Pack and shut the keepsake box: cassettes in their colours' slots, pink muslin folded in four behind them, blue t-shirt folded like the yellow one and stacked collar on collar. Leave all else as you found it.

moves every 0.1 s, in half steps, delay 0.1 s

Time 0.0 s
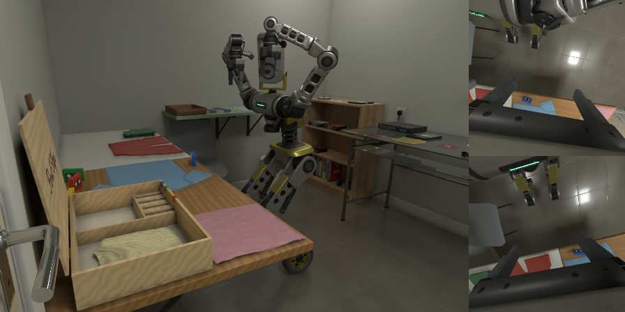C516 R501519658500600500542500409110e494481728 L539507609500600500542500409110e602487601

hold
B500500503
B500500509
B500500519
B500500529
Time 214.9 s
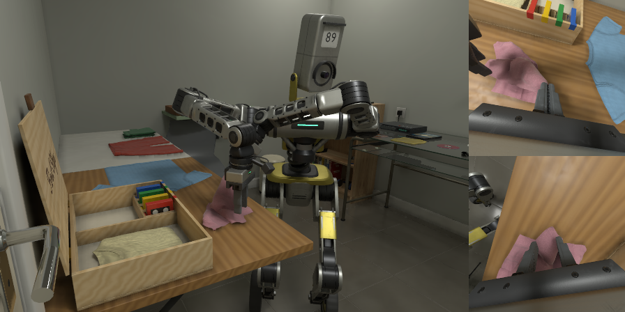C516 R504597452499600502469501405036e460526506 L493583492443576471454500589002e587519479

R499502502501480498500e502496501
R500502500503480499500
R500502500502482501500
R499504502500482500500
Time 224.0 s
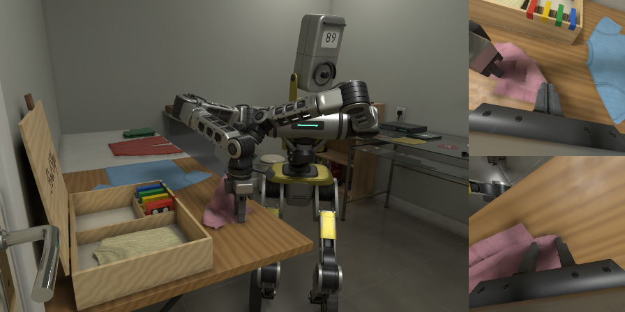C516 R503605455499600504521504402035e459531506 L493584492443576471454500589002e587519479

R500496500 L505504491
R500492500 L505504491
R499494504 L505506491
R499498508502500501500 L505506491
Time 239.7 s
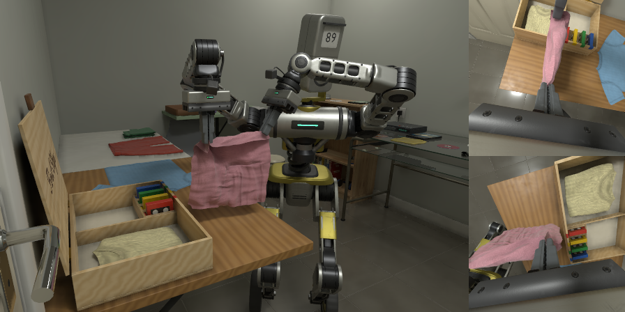C516 R482545442500600500411500454002e468509510 L520543464453585476454500589002e616510473

hold
hold
hold
hold
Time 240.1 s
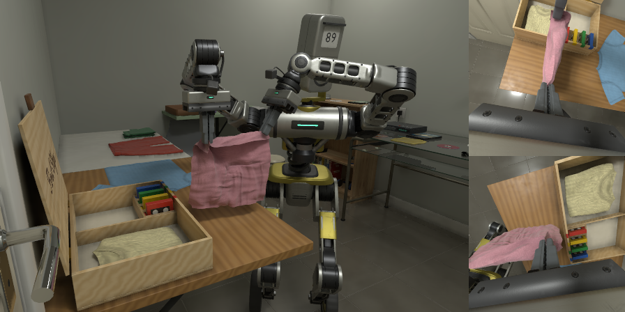C516 R482545442500600500411500454002e468509510 L520543464453585476454500589002e616510473

hold
R495502496 L496504499
R491506495 L495510496
R489510494 L491516495
R489512494 L490518497
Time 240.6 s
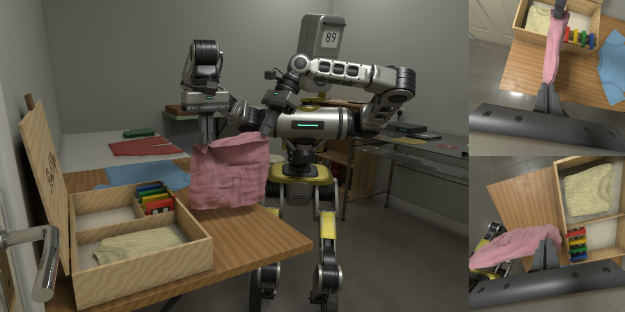C516 R481546441500600500411500454002e467510509 L519545463453585476454500589002e615510473

R491518501 L492522499
R492522510 L492526504
R489526520 L492528512
R488528523 L489528520e491498503
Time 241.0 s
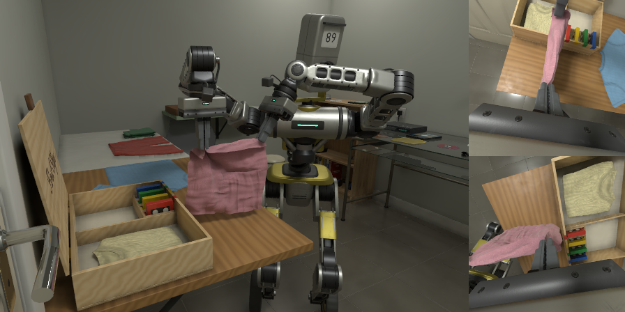C516 R479550442500600500411500454002e464512512 L517550463453585476454500589002e614512472

R487528525 L487528525
R487526525501500498500 L487526527
R487526525 L487528527
R486526523 L486528525
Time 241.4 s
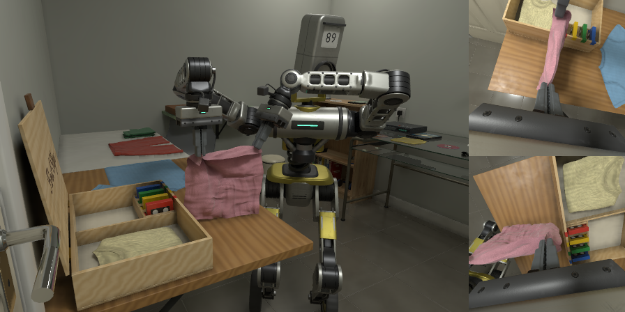C516 R475557449501600500411501454002e458515517 L514557470453585476454500589002e611512473

R486524523 L488526523
R488524523 L488526523
R488524523 L487528525
R488526523 L487528525
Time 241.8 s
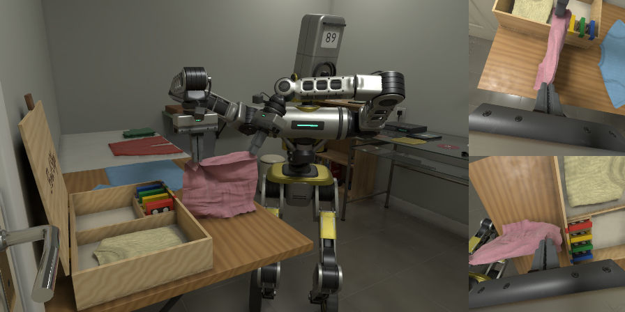C516 R473562453501600500411501454002e453518522 L511562474453585476454500589002e607513473

R488526523 L488526523
R488526523 L488526523
R488524523e486508525 L487526525
R488524523 L487526525
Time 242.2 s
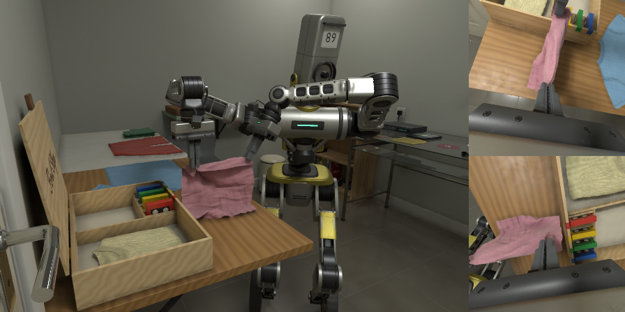C516 R470568458501600500411501454002e450521528 L508568480453585476454500589002e603514474

R488526523 L488526523
R488526523 L488526523
R489524522 L488526523
R489522520 L489524522
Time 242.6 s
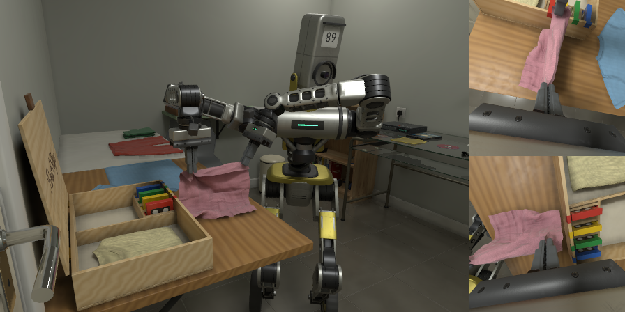C516 R468573464501600500411501454002e446525533 L506574485453585476454500589002e598515475

R490520518 L492520518
R493516515 L493516515
R496512511 L494512511
R496508507 L496508507
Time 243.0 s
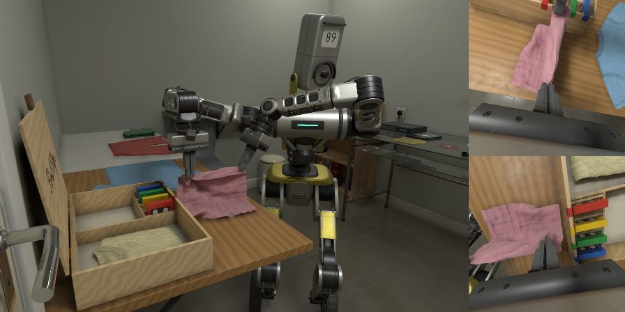C516 R466577467501600500411501454002e445528536 L504578489453585476454500589002e595516476

R497504503
L500502500
hold
hold
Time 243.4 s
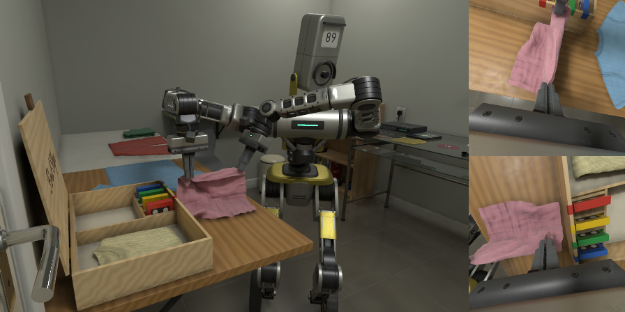C516 R465578468501600500411501454002e444528537 L503579489453585476454500589002e594516476

L499500502
R498498506 L498498508
R494496513 L494496513
R489494520499500502500 L490494518
R486494523 L488494523
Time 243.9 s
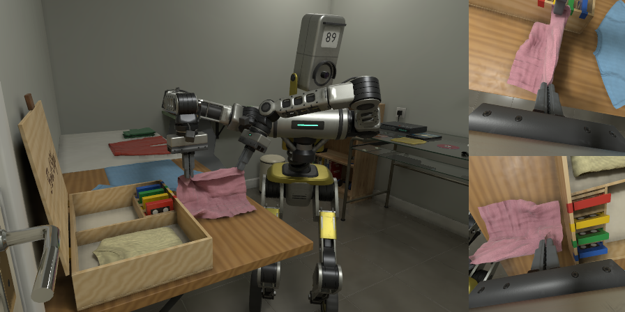C516 R465578470500600500411500454002e444529539 L503579491453585476454500589002e592515477

R486496523 L487496525
R486498525 L486498525
R487498525 L486500525
R487500525 L487500525
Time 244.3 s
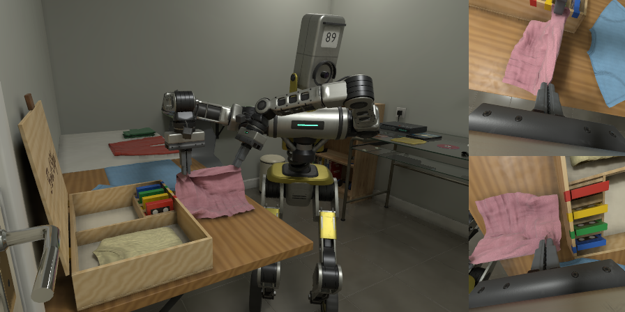C516 R462577475500600500411500454002e442533544 L500578497453585476454500589002e588515480

R489500520 L491500522
R491500514 L492500516
R498500508 L495500509
hold
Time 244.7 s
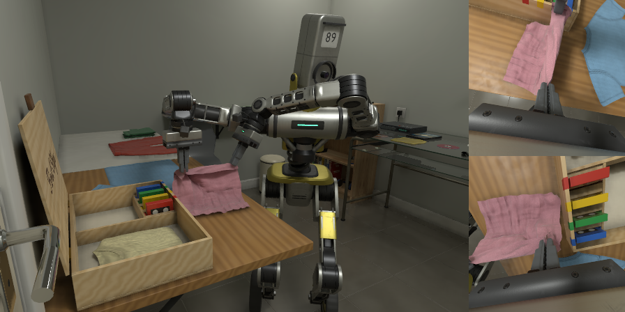C516 R459577479500600500411500454002e441535548 L497578501453585476454500589002e585515482

R500500500
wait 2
R501500503 L500498500
R503502505 L501498503502500501500
R500504506 L500498506504500501500
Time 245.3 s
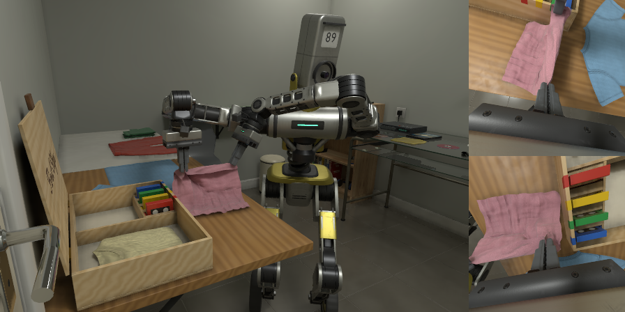C516 R460577480500600500411500454002e441536548 L497578502453585476454500589002e586515482

R498508508 L499498510505500504500
R497512510 L498498512507500504500
R497514510 L498498514510500503500
R496516507 L495500515510500503500
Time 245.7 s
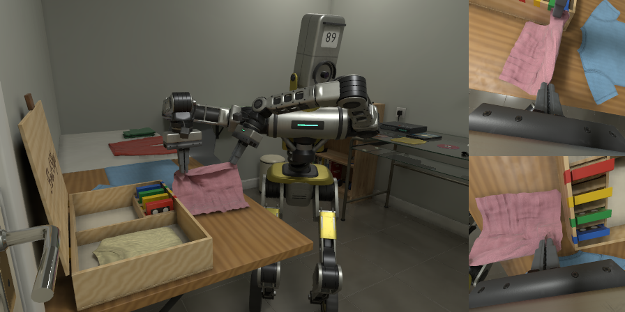C516 R459579482500600500411500454002e441538550 L497577504451585481454494589002e586516481

R496518507 L493504515509500505500
R498518506 L493512515507502504500
R499516502 L496520513508502502500
R501512496 L498524506
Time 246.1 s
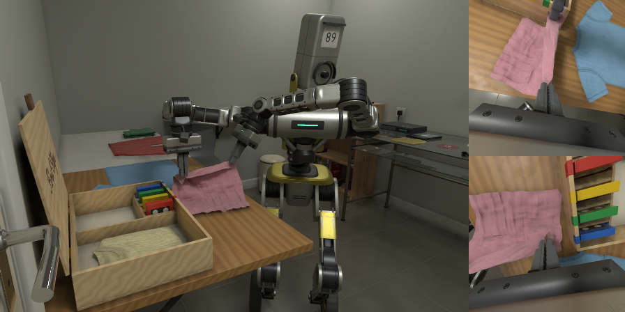C516 R459583483500600500411500454002e440540551 L496579507448584485455488588002e586518480

R503508490 L503524497
R507506485 L505520491
R508504482 L507516485
R508504482 L510512482
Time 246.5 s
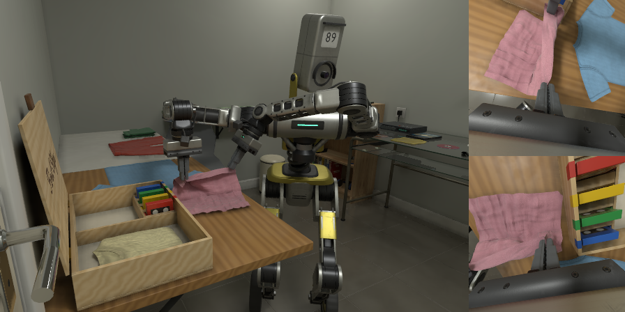C516 R460585480500600500411500454002e441538549 L497584505448584487455486588002e586520479

R508506482 L511506478
R508506484 L512506477e518496491
R507506485 L512508477
R507506485 L509508478
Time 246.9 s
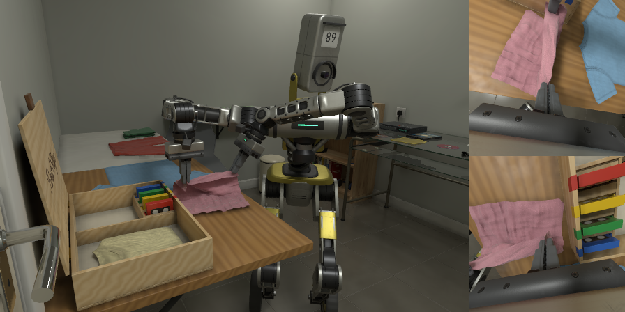C516 R462586477500600500411500454002e441536545 L499586501448584487455486588002e590520477

R507506485 L509508480
R506504487 L510508482
R506504489 L507506485
R505502491 L506504489
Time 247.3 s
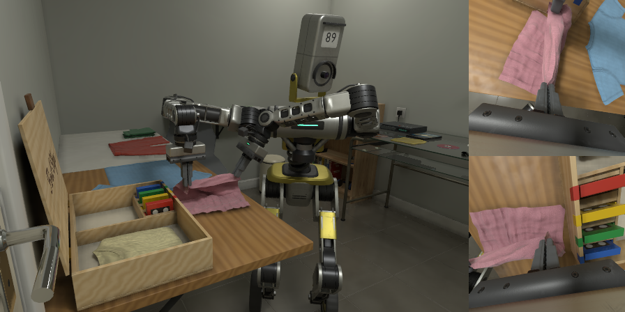C516 R463587474500600500411500454002e442534542 L501588497448584487455486588002e592522475

R502502494 L502502492
L501502496
hold
R500500500
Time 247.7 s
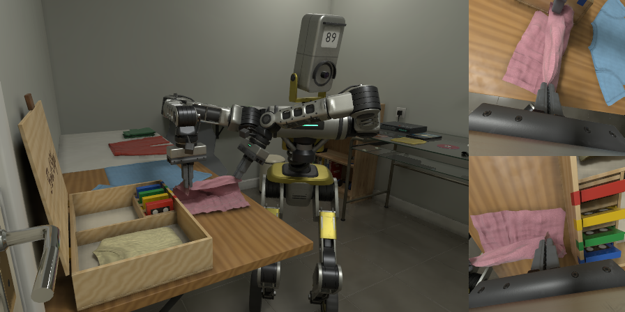C516 R463587473500600500411500454002e442534541 L501588495448584487455486588002e593522474

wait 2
R501502498 L501502496
R502506494500502500500 L502504492
R503510490 L504506489499502502500
R504512489500504500500 L507508485
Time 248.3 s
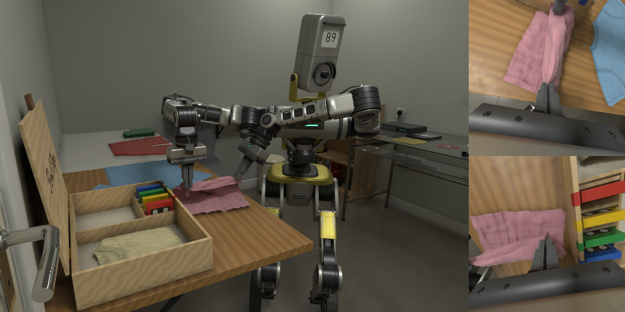C516 R464588472500600500411500455002e442534540 L502589494448584487455486588002e594522473

R504514487500504500500 L508512482498504499500
R505516485498504499500 L506512481498504499500
R502516486498506499500e502506488 L504514480499504502500
R502516486500506500500e501512485 L506514481497504501500
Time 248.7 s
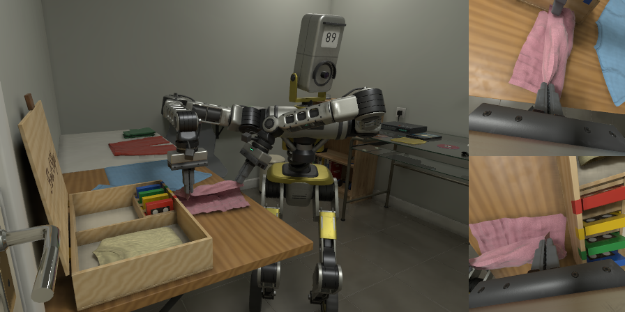C516 R465592469500600500409500458002e443534537 L503591490447584487458487590002e597525471

R504518487500506500500 L506514481498504499500
R504518489500506500500 L506516481498504499500
R502518488500506500500 L506518481496504499500
R502518488500506500500 L506516483496506499500
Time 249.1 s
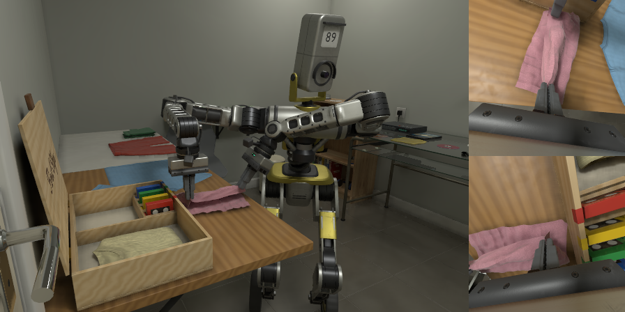C516 R465596466500600500407500462002e443535534 L504595486447584487461489591002e598526470

R503520490500506500500 L506518483498506499500
R502520492500506500500 L505518485496504499500
R502520494498506499500 L504518489494504498500
R501518496 L504518493494504498500
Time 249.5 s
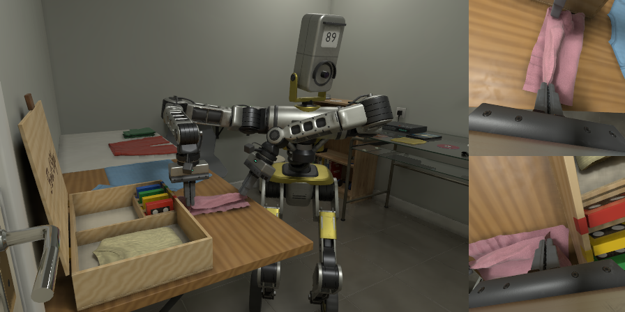C516 R466600464500600500406500467002e444536532 L505599483447584487464492593002e599529469

R501512498500502500500 L504514495496504499500
R501508498 L501510496
R501506498500502500500
hold
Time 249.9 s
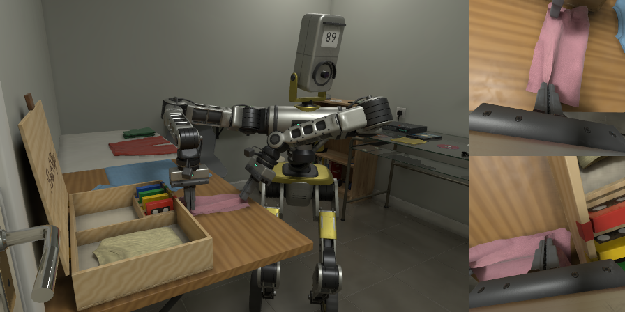C516 R466603463500600500405500468002e444536531 L506602481447584486466494594002e599530469

L500500500498500499500
R500498500
hold
hold
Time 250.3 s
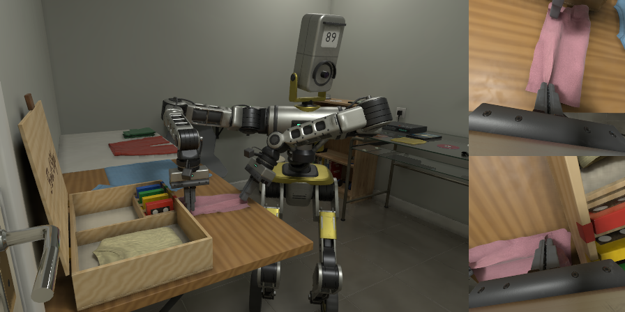C516 R466603463500600500405500469002e444536531 L506602481448584486466495594002e599529469

hold
R500502500 L500502500
R500504500 L500504500
R500506500 L500506500
R500506500500500500506 L501504498500500500508
L501502496
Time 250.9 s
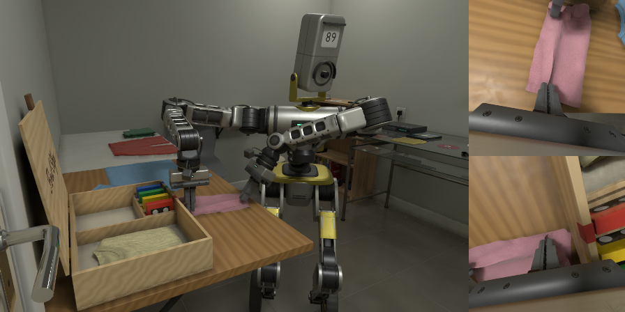C516 R466603463500600500405500469002e444537531 L506603481448584486466495594002e599530469

R498502499500500500514 L502502494500500500512
R496500499 L502500494
R494500498500500500507 L502500494500500500505
L502500494
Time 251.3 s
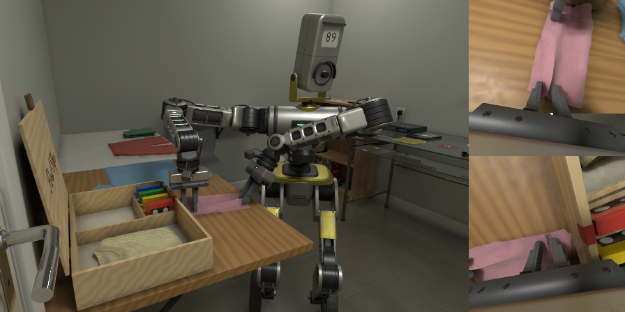C516 R465604463500600500405500468026e444537531 L506603480448584486466495594026e599530468

R497500497 L502500494
hold
hold
hold
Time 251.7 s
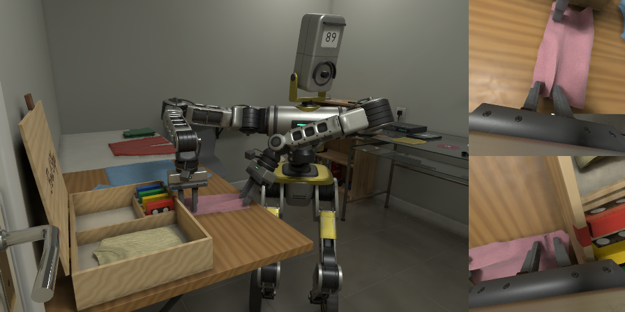C516 R465604463500600500405500469026e444537531 L507603479448584486466495594026e600530468

R499484502 L508488502
R500468500 L514474502
R502454501 L513462500
R504450501 L509456499e515470505
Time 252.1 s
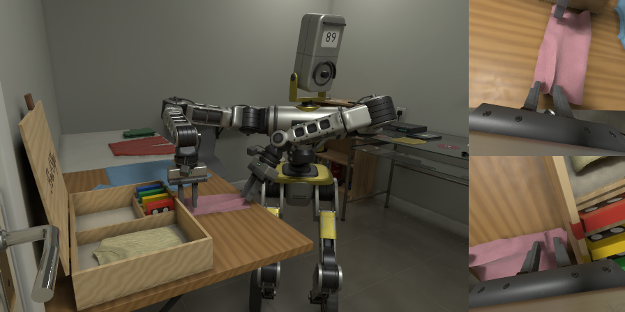C516 R465598463500600500405500469026e444535532 L509598480447584486466495594026e603527468

R507446504e503482503 L505452497
R513448506e505476504 L503452499
R515454507e503482503 L503458499
R513464506 L501468498
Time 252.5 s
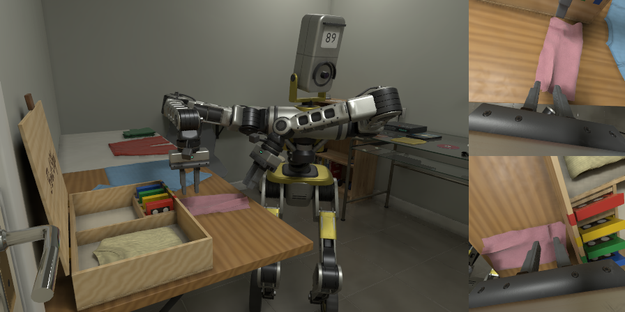C516 R468586464500600500405500468026e445531533 L510587479448584486467495594026e606522469

R507482504 L499482497
R502496501
L500500500
hold
R499500502 L502500501
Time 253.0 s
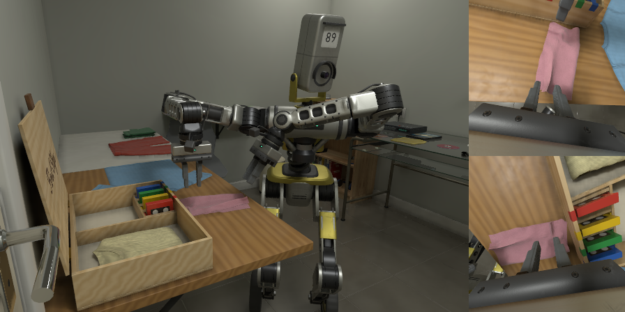C516 R468584464500600500405500468026e445531533 L510585479448584486466495594026e606521470

R500500506 L513500498500504500500
R503500511498500499503 L527498494499508502504
R507502517494500498500 L547498492501512504500
R509502524492500498504 L562496491499516504504
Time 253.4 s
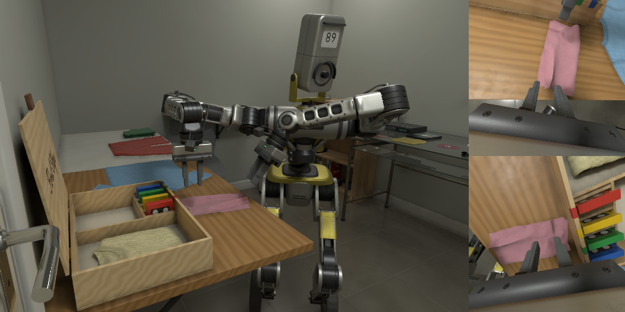C516 R469584467501600498405500469029e444532536 L516585478445583489472495596030e614521468

R509502530492500498500 L573496488499520504500
R510502535492500498503 L580496488498522506503
R510502535492500498500 L582496487498524506500
R510502535492500498503 L582496487499524504504e600522510
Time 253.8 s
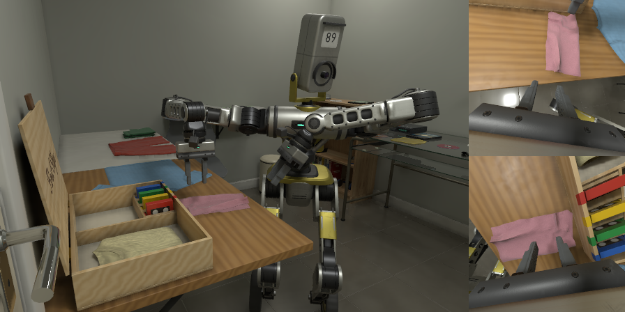C516 R471585474503600491405500468036e441537545 L533584475441581497488495599036e635526466

R510502535492500498500 L582496487499522504500
R510502535494500498503 L582494487498522506503
R510502535494500498500 L582496487498522506500
R510502533492500498504 L582496487498524506503
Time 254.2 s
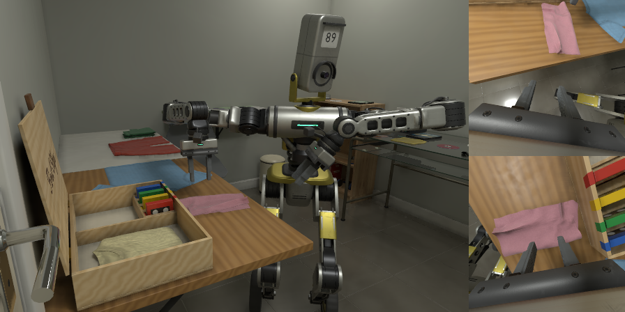C516 R474585483505599485405500468047e440543554 L554582472437578507507497600046e658533471

R508502534492500498500 L582496487498524506500
R508504534492500498500 L582494487498522506503
R509504530493500496500 L575496489499522504500
R508502528495500496504 L566496490499520504500
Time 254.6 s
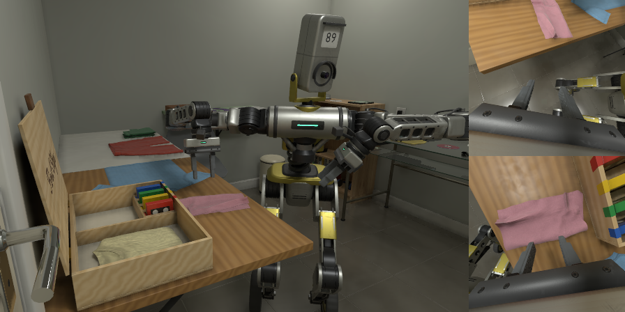C516 R475586489507598479405500469046e441550563 L569581470436575516522498598049e674541481

R506502521496500499500 L551498492499514504500
R504500514 L536498493497510501500
R502500507498500499500 L518500495
L504500499500502500500
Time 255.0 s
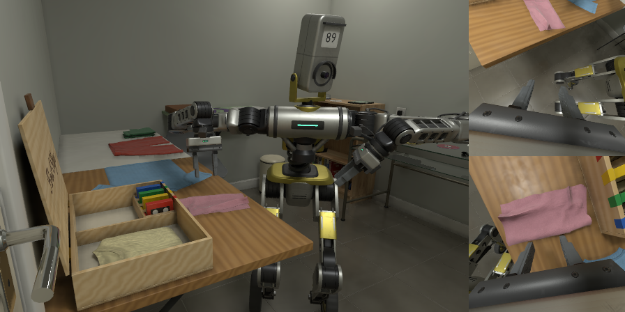C516 R476586492508597477405500469050e441554567 L578581468436574520530500595049e679544486

hold
hold
hold
R501500504 B502500500
R501500511 B505500500
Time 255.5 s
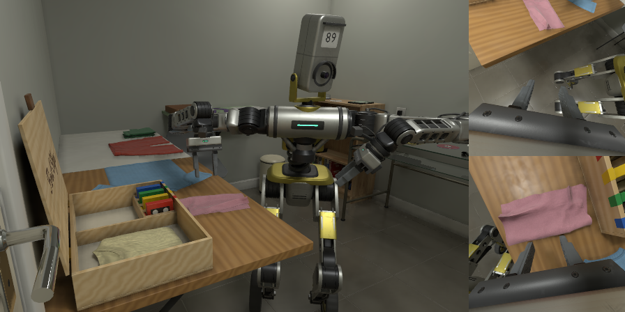C516 R476586493508597477405500469050e441554567 L578581468436574520530500595049e679544486

R501500515 B507500500
R504500520e505522510 B510500500
R505500523e506524515 Le498494499 B512500500
R505502525 L501500498 B513500500
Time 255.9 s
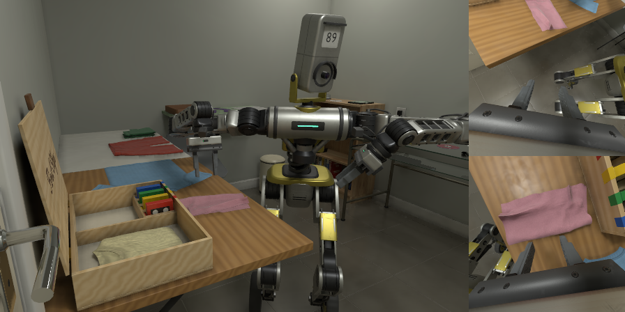C516 R476586492508597477405500469050e442558566 L577581463436574520530500595049e678543481

R504500527 B514500500
R504500527 B514500500
R503500522 B512500500
R502500520 B510500500
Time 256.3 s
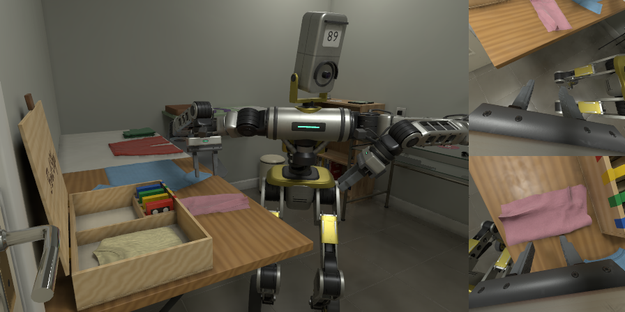C516 R476586492508597477405500469050e443562564 L576581458436574520530500595049e678543476

R501500515 B507500500
R501502509 B504500500
R501500504
hold
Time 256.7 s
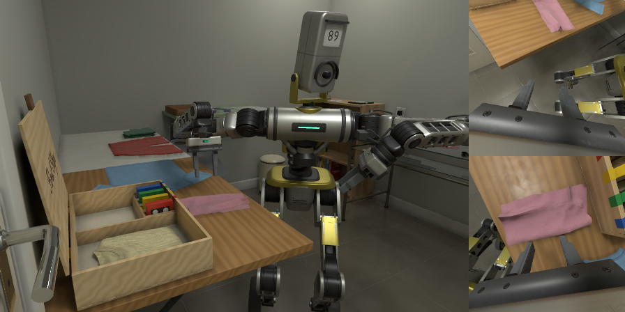C516 R476586492508597477405500469050e443564563 L576581456436574520530500595049e677543474

hold
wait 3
B500500498
R502500501 L498500499 B501500497
B501500496
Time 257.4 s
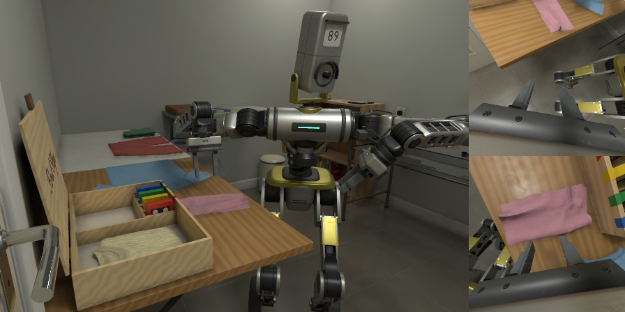C516 R476586493508597477405500469050e443564564 L576581456436574521530500595049e677543473

R503500497500498500500 L496500499500502500500 B501500496
R503500497 B501500495
R503500497500498500500 L498500499 B501500494
R503500497500498500500 L498500499 B502500492
